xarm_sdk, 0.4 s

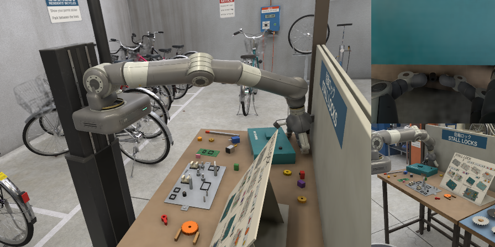R 767 373 4, 15 8 -98, -34 94 3, 22, tips 0 -24 157, 30 122 159, 0 22 160, -30 125 157. Base. Camera 857 -758 599, -47 80 -38, 88 47 -10
arm.set_servo_cartesian([766.9, 373.1, 4.0, 178.5, 9.9, -160.3])
arm.set_gripper_position(123)
arm.move_thumb(0.0, -23.7, 157.2)
arm.move_index(30.3, 122.2, 159.2)
arm.move_middle(0.0, 21.7, 159.9)
arm.move_ring(-30.3, 124.8, 156.7)
base.move(0.0, 0.0, 0.0)

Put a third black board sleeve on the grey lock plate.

arm.set_servo_cartesian([767.1, 373.0, 2.9, 178.6, 9.9, -160.3])
arm.set_gripper_position(59)
arm.move_thumb(0.0, -18.4, 157.5)
arm.move_index(30.3, 124.6, 156.9)
arm.move_middle(0.0, 14.1, 159.9)
arm.move_ring(-30.3, 125.6, 156.2)
base.move(0.1, 0.0, 0.0)
